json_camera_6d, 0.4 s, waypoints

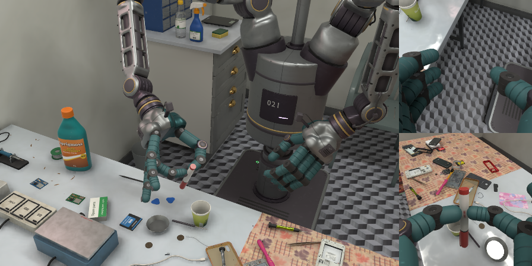R -31 120 1062, 50 78 -39, -82 28 -50, 7, tips 0 -21 208, 37 125 232, 0 15 210, -37 138 227. L 262 116 1230, -71 55 43, 9 -54 84, 96, tips 0 63 232, 37 -61 235, 0 -61 235, -37 -61 235. Camera 873, 1 -84 -55
{"right": {"position": [-0.031, 0.120, 1.062], "rotation": [0.277, -0.566, -0.777, -0.821, 0.281, -0.497], "gripper": 0.007, "thumb": [0.000, -0.021, 0.208], "index": [0.037, 0.125, 0.232], "middle": [0.000, 0.015, 0.210], "ring": [-0.037, 0.138, 0.227]}, "left": {"position": [0.262, 0.116, 1.230], "rotation": [-0.697, -0.633, -0.337, 0.088, -0.541, 0.836], "gripper": 0.096, "thumb": [0.000, 0.063, 0.232], "index": [0.037, -0.061, 0.235], "middle": [0.000, -0.061, 0.235], "ring": [-0.037, -0.061, 0.235]}}

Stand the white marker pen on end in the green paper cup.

{"right": {"position": [0.005, 0.132, 1.048], "rotation": [0.046, -0.780, -0.624, -0.948, 0.162, -0.273], "gripper": 0.000, "thumb": [0.000, -0.017, 0.206], "index": [0.037, 0.125, 0.232], "middle": [0.000, 0.007, 0.206], "ring": [-0.037, 0.142, 0.223]}, "left": {"position": [0.261, 0.115, 1.231], "rotation": [-0.697, -0.633, -0.337, 0.087, -0.541, 0.837], "gripper": 0.097, "thumb": [0.000, 0.063, 0.232], "index": [0.037, -0.061, 0.235], "middle": [0.000, -0.062, 0.235], "ring": [-0.037, -0.061, 0.235]}}
